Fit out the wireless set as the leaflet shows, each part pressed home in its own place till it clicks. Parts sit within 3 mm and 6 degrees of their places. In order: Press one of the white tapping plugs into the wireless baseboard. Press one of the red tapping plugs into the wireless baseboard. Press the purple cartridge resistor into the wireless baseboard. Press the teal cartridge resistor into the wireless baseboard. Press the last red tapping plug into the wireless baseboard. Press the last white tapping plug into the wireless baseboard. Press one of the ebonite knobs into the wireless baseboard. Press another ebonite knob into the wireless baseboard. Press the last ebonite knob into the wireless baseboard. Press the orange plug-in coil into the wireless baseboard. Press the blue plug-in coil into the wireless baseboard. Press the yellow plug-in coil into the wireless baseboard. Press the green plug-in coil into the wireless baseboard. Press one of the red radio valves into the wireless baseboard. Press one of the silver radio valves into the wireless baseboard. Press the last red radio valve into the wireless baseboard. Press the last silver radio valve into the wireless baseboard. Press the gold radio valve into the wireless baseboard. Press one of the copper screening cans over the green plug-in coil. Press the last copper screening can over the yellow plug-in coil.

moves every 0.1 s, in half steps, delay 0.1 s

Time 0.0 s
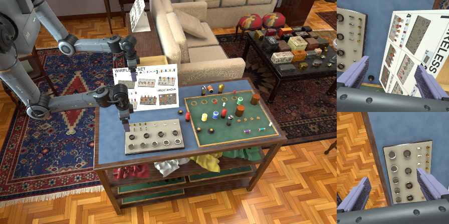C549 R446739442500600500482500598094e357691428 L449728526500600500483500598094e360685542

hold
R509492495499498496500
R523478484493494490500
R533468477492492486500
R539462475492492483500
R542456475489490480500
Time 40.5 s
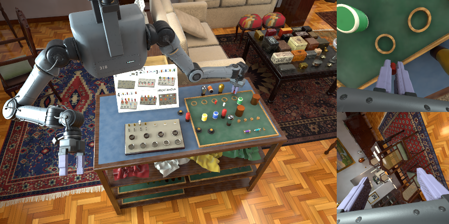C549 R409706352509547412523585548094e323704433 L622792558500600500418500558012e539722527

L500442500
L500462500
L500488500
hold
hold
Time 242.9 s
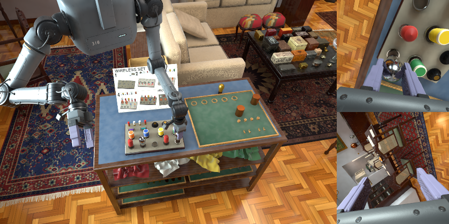C549 R422684369523547415514585551094e324681434 L515776449501600500462500593038e483713533

L500512500
L500512500
L500514500
L500514500
L500514500
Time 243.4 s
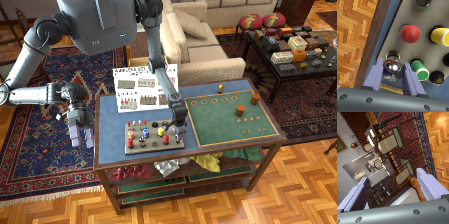C549 R423684369523547415514585551094e324681434 L515780449501600500462500593038e483713533

hold
hold
L500506500
L500498500
hold
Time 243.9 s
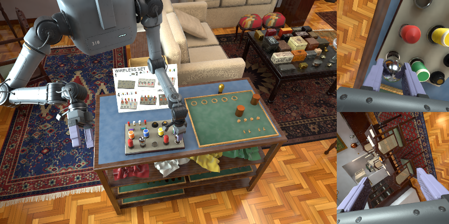C549 R423684369523547415514585551094e324681434 L515781449501600500462500593038e483713533

hold
hold
hold
L500498500500500500515
hold
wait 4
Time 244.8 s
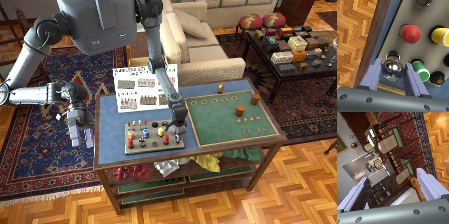C549 R423684369523547415514585551094e324681434 L515780449501600500462500593053e483713533

hold
hold
L500480500
L500458500
L500446500
L500446500
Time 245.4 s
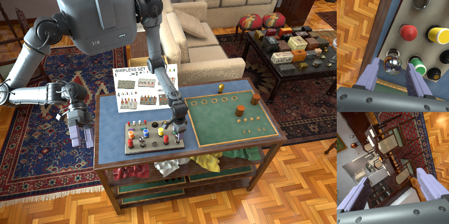C549 R423684369523547415514585551094e324681434 L515774449501600500462500593053e483713534

L500450500
L500458500
L500476500
hold
hold
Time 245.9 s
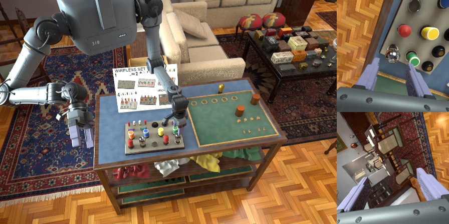C549 R423684369523547415514585551094e324681434 L515764449501600500462500593053e482714533

hold
B503503500
B512511501
B524521501
B532528501
B533528501
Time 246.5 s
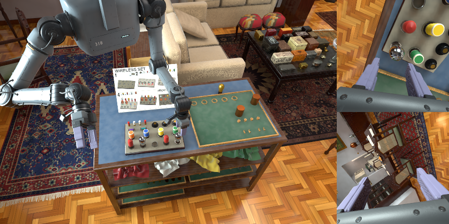C549 R429684367524547415514585551094e331681432 L521764448501600500462500593053e488714532

B526523501
B514513501
hold
hold
hold
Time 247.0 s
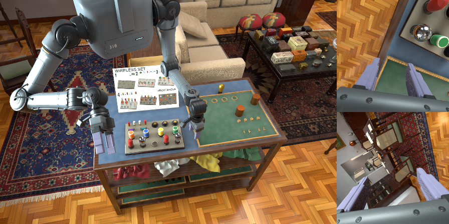C549 R444684362524547415514585551094e345681427 L537764443500600500462500592053e502714527

hold
hold
hold
L520492519
L542484540
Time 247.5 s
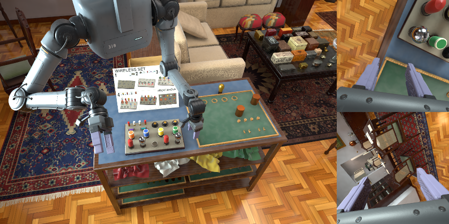C549 R444684362524547415514585551094e345681427 L536764443501600500462500592053e502714527

L558490560
L567498569
L569504575500498500500
L568506579
L565508582
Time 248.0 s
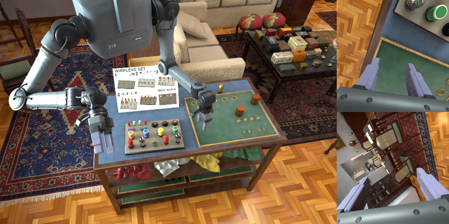C549 R444684362524547415514585551094e345681427 L552762459500600500461500592053e500714533

L562508582
L560508583
L557508586501498499500
L555508588
L552508591
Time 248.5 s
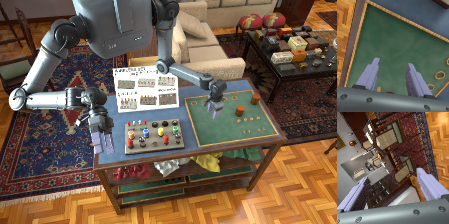C549 R444684362524547415514585551094e345681427 L569764482500600500461500592053e497714536

L549508591
L547508592500498500500
L543506594
L539506595
L536508598
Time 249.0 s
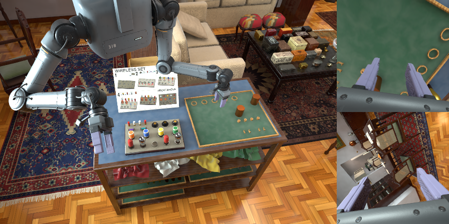C549 R444684362524547415514585551094e345681427 L583766507500600499460501592053e497714535

L536508598
L533508598
L529508599503498500500
L524508600
L522510600
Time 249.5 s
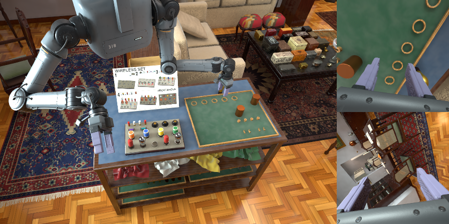C549 R444684362524547415514585551094e345681427 L593769537500600500459500591053e504714536

L517512596500498500500
L513512588
L510514573
L508516556
L502520531
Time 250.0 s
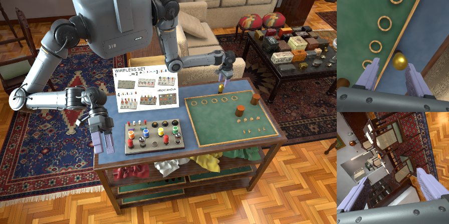C549 R444684363524547415514585551094e345681427 L598773560500600500458500591053e511713540

L501520513
L500514503
L500504500
hold
hold
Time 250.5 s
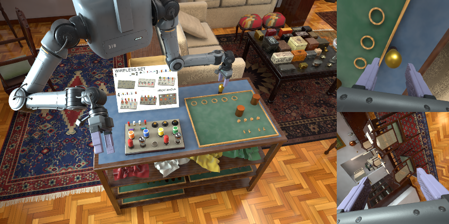C549 R444684362524547415514585551094e345681427 L598776563500600500458500591053e511713541

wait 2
L499518499
L496536498
L496538501
L499534501e502498514
L501528499e504498513
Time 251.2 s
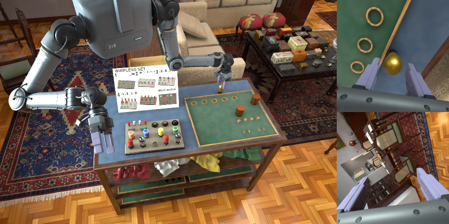C549 R444684362524547415514585551094e345681427 L597782563500600500458500591053e511713543

L500520500e502500509
L500510500
hold
hold
hold
hold
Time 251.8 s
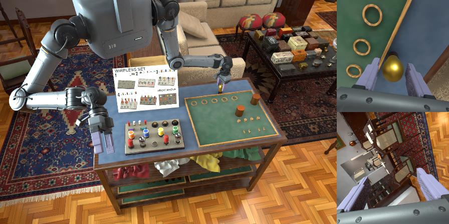C549 R444684362524547415514585551094e345681427 L597786563500600500458500591053e511713545

hold
L499500499
hold
hold
hold
L500500500500500500494
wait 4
L500500500500500500494
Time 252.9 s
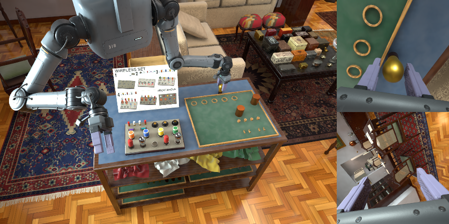C549 R444684362524547415514585551094e345681427 L597786563500600500458500591047e511713545

hold
L500500500500500500494
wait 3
L500500500500500500494
hold
hold
L500480500
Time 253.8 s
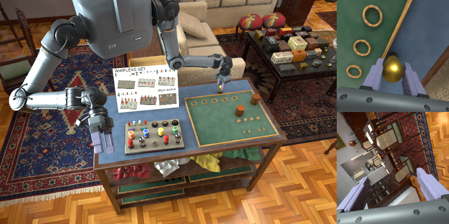C549 R444684362524547415514585551094e345681427 L597786563500600500458500591039e511713545

L500460500
L501444501
L500442500
L500462500
L500488500
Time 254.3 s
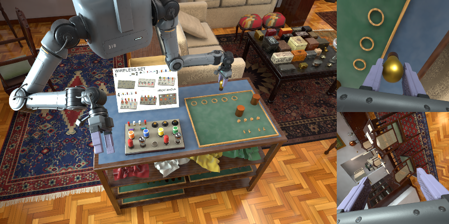C549 R444684362524547415514585551094e345681427 L597776563500600500458500591039e510713541

hold
hold
L505476482
L509454459
L511454430
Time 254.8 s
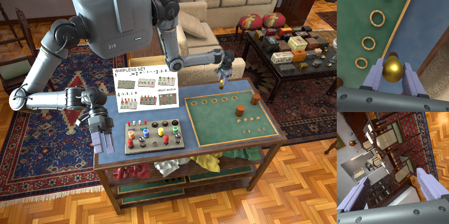C549 R444684363524547415514585551094e345681427 L597772561500600500458500591039e510713540

L511466411
L507476398
L504482395
L496486395499502499500
L490488395
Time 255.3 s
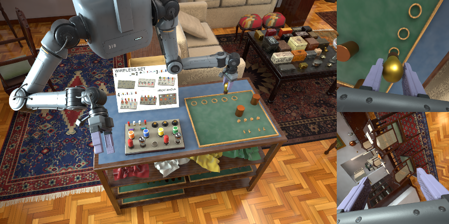C549 R444684362524547415514585551094e345681427 L599763534500600501458500591039e509714534

L483492396
L479494397
L471494398
L467494400
L460494404499502501500
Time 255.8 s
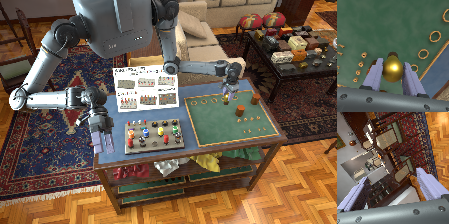C549 R444684362524547415514585551094e345681427 L594760508501600500459500591039e507714532

L456492405
L450492407
L444494410e486500488
L440494414e485500489
L434492417e488500492
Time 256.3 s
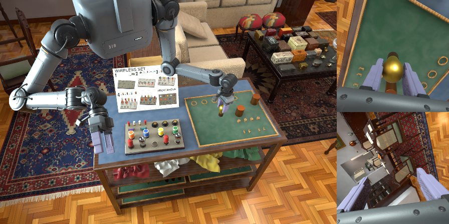C549 R444684362524547415514585551094e345681427 L580759483500600500459500591039e504714530

L429494424e487500498
L425494428500502500500e487500498
L421494432
L416494436
L413492441
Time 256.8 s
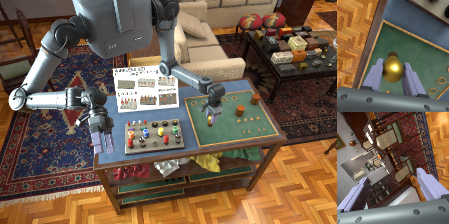C549 R444684362524547415514585551094e345681427 L560757462501600500460500592039e501714530

L409492445
L406494451499502501500
L404494458
L402492465
L399492471
